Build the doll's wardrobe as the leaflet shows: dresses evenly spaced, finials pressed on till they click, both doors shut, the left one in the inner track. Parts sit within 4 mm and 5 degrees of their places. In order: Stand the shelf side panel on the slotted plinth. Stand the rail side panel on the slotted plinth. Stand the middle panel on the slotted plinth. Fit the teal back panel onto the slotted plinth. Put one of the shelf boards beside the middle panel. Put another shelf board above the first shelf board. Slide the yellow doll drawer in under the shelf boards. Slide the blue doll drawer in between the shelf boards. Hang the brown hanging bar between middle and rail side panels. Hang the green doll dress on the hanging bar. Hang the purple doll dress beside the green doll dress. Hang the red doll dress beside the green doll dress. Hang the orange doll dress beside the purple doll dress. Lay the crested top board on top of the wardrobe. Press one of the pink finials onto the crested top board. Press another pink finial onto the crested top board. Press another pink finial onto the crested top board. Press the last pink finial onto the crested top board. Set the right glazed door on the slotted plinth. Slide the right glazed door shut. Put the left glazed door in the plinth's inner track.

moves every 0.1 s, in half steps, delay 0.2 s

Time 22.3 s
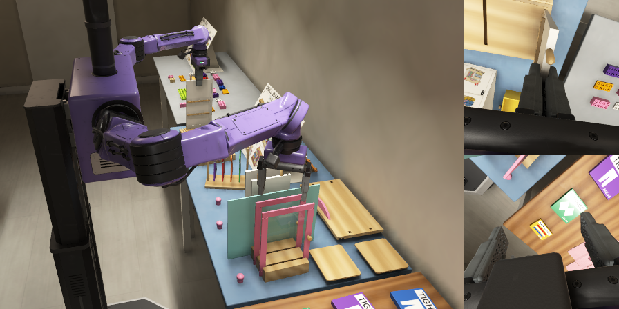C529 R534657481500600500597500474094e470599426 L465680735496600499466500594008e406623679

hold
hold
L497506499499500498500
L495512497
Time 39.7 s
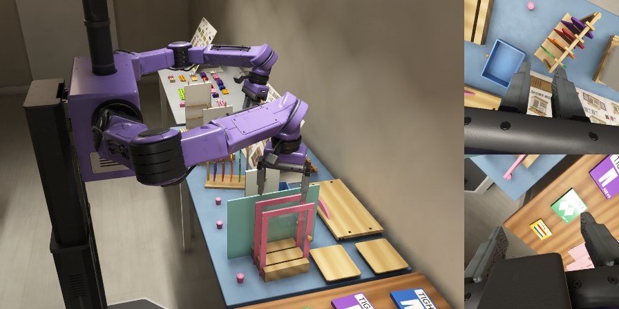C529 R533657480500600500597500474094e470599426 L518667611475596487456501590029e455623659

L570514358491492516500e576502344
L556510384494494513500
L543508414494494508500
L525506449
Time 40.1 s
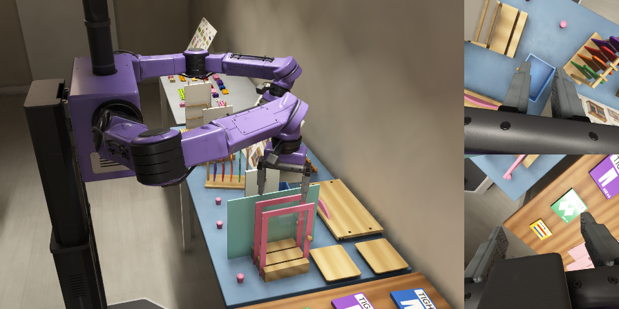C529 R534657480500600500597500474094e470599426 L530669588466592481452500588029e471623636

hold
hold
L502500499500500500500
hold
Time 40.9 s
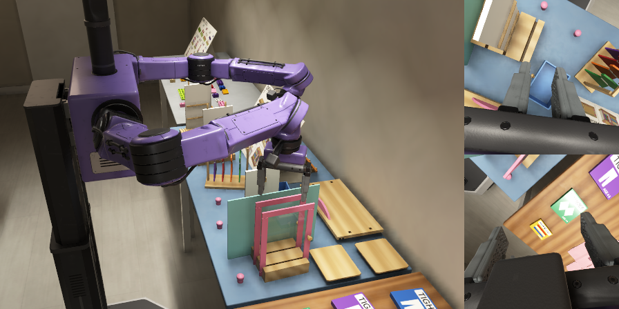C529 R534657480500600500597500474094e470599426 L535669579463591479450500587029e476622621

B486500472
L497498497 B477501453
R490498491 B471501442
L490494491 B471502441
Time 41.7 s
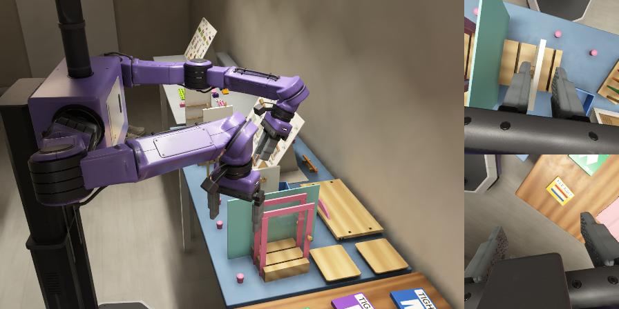C529 R503657452501600501589500455094e433600413 L524669548460591488469499595029e477622603

hold
hold
hold
hold
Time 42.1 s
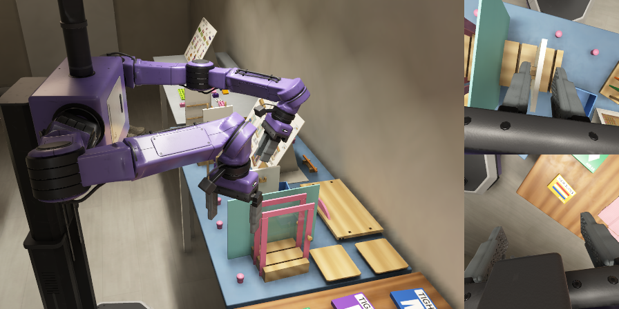C529 R504657453500600500589500454094e429599412 L525670550460591487469500595029e476622602

hold
hold
L505502503
L503502503
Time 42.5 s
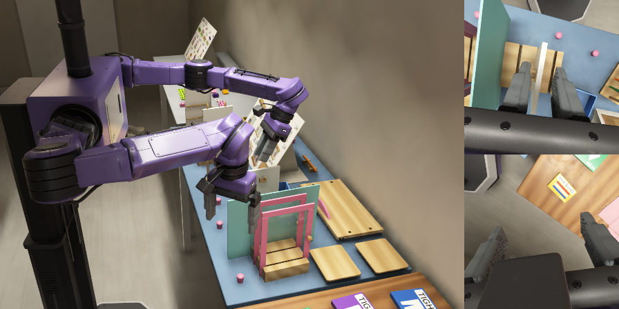C529 R503657452500600500589500454094e429599412 L524669549460591487469500595029e476622602

hold
L501500502
hold
hold
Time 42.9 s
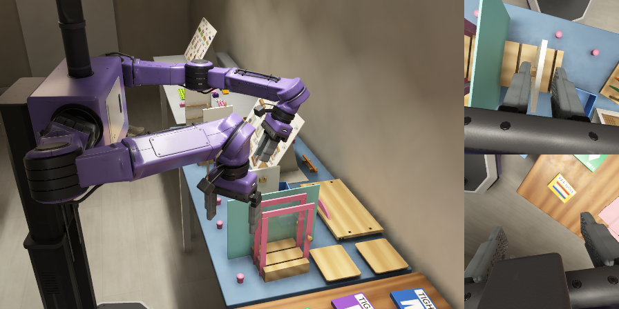C529 R503657452500600500589500454094e429599412 L525670549460591487469500595029e476622602

hold
hold
L497512499
L497528497
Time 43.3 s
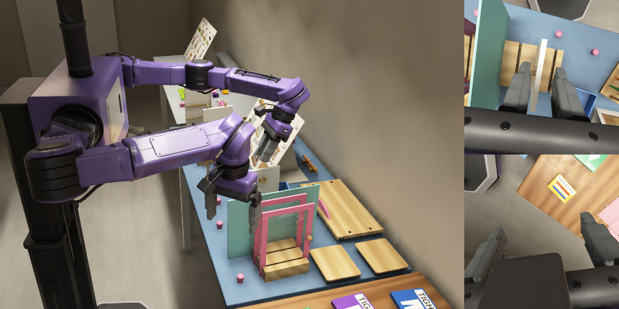C529 R503657453500600500589500454094e429599412 L525670550460591487469500595029e476622602

L497550499
L497562499
L498564501
L500556500
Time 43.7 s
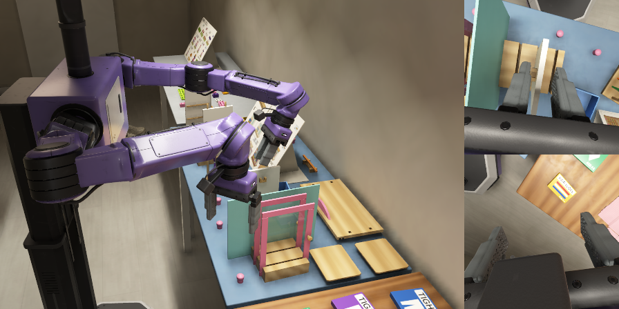C529 R503657452500600500589500454094e429599412 L525674549460591487469500595029e476624602

L500538500
hold
hold
hold
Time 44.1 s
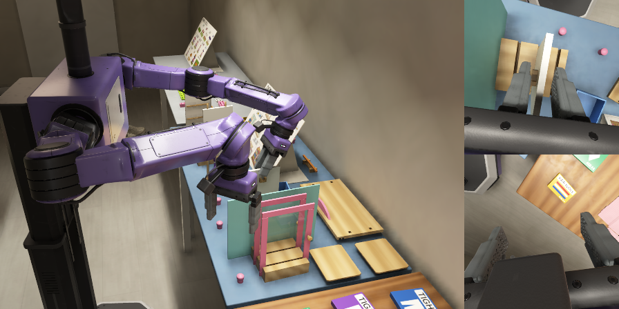C529 R503657452500600500589500454094e429599412 L525682549460591487469500595029e476628601

hold
L500500500500500500471
hold
hold
hold
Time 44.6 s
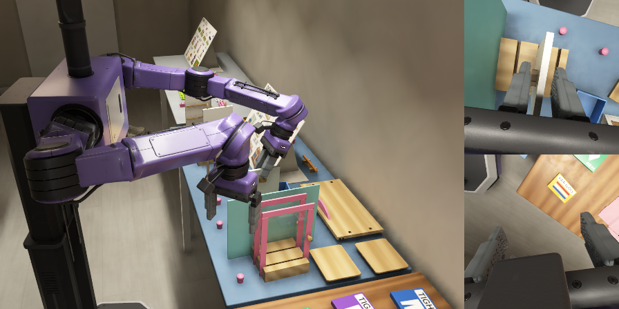C529 R503657452500600500589500454094e429599412 L525683549460591487469500595025e476628601

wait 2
L498480501e503500501
L498458501
L498428501
L496410499
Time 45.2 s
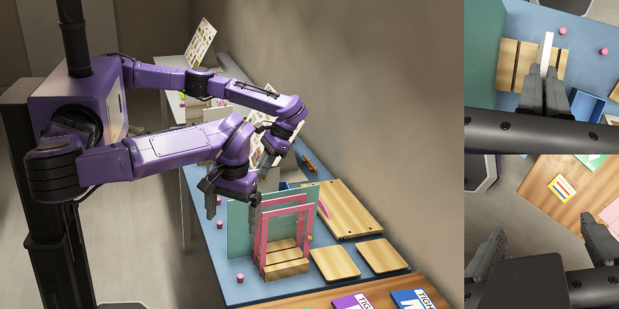C529 R503657452500600500589500454094e429599412 L525683549460591487469500595008e476628601

L478416497
L456438494e500474549
L415466493e496492582
L380486494499500503500e490508601
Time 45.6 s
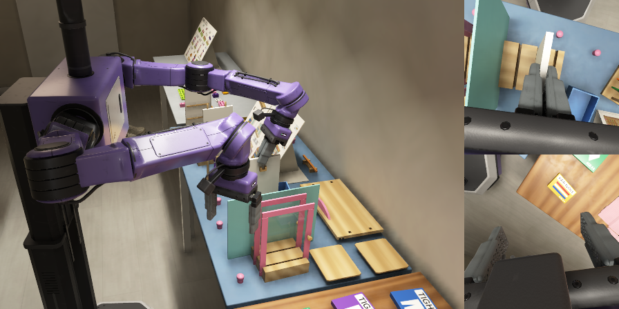C529 R503657452500600500589500454094e429599412 L524671549460591487469500595008e476623603

L349500504e479514619
L332510521e468522625
L330514547499498504500e457520630
L336518570e444520635
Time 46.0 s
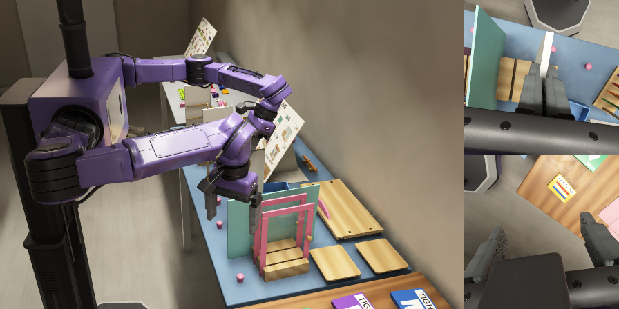C529 R503657452500600500589500454094e429600412 L509667548460591487469500595008e475622617

L351520597499498504500e430516637
L366518617497498505500e412516639
L383514634e393510639
L398512648499498504500e378502632
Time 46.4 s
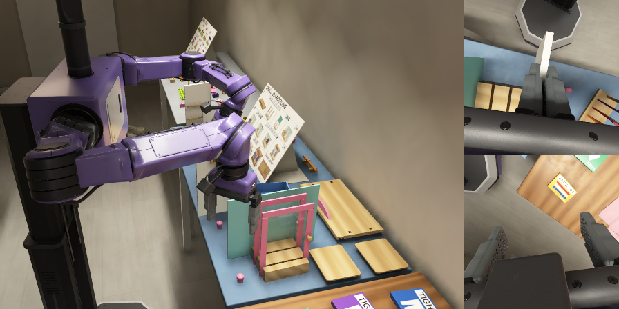C529 R503657452500600500589500454094e429599412 L484670556460590486468500595008e467626638

L411508657e361494625
L424506663501498504500
L436500667
L444498671
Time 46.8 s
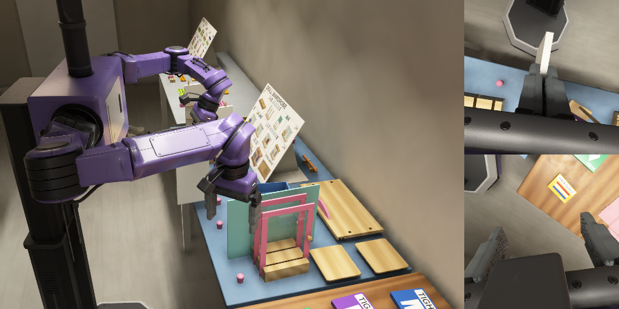C529 R503657453500600500589500454094e429599412 L467672577458590485467501594008e449627659

L453496674501500502500
L460496676
L469494677499500504500
L478494678
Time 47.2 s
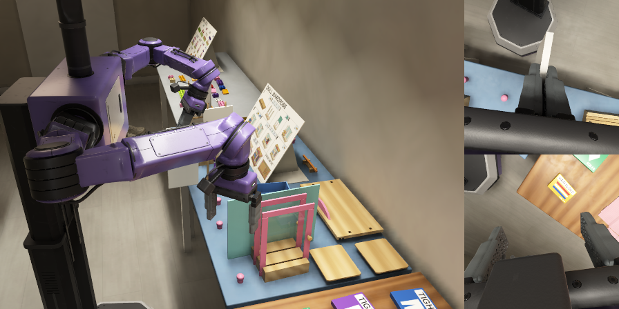C529 R503657453500600500589500454094e429599412 L457672603458589484466501594008e422622672

L487494680
L494496682
L502496683e446488495
L513498683e471490495
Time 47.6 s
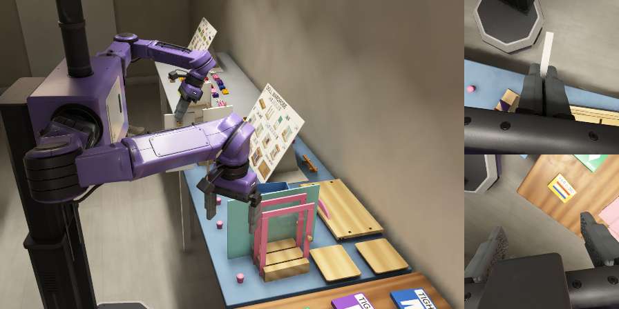C529 R503657453500600500589500454094e429599412 L453671630456589484466501594008e401620675

L523498682
L533500681
L547500676
L557498669
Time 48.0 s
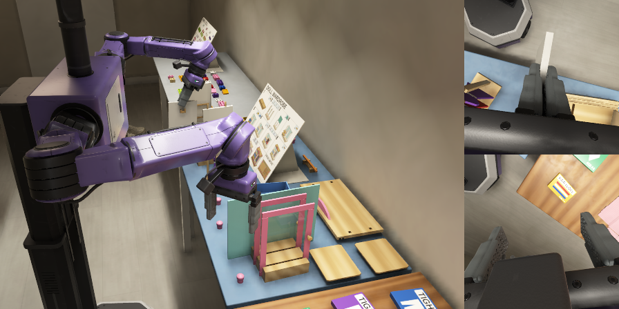C529 R503657453500600500589500454094e429599412 L454671658456588483466501594008e394618674

L561494642
L560490615
L560488592502500499500
L560488573
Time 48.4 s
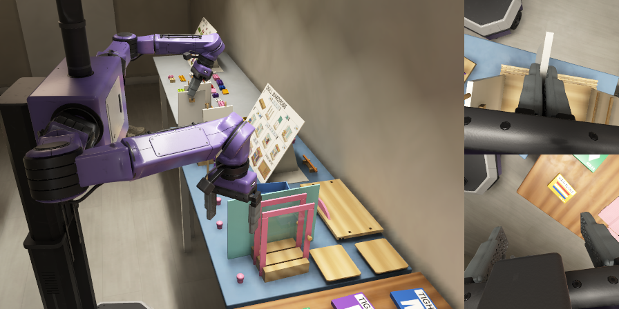C529 R503657453500600500589500454094e429599412 L461671684456588483466501594008e403619675

L562490559
L552502542e577496485
L537520528e555496488
L520524514
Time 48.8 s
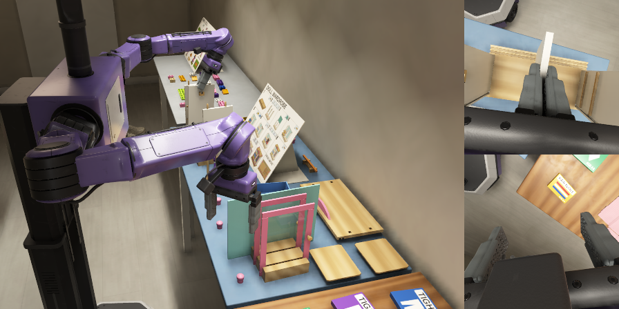C529 R503657453500600500589500454094e429599412 L470669697456588483466501594008e417621674

L509520508
hold
hold
L500500500
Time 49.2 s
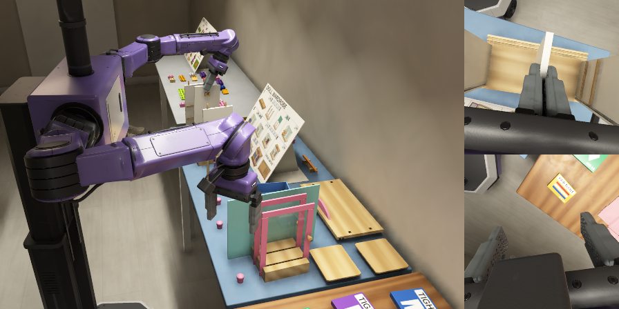C529 R503657453500600500589500454094e429599412 L475672700456588484466501594008e424620672

hold
hold
L497506499
L497516499
L500524500
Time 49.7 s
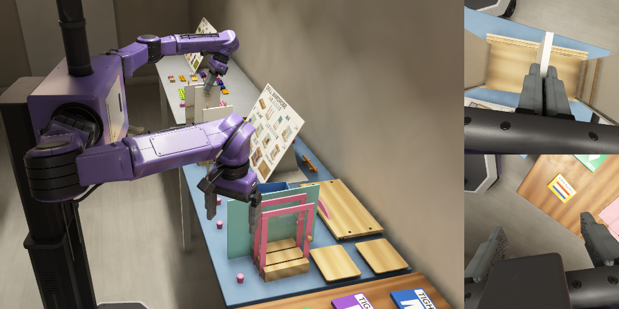C529 R503657453500600500589500454094e429599412 L475672701456588484466500594008e424621672

L500528500501500502500
L504524501
L506516500
L504508501501500497500
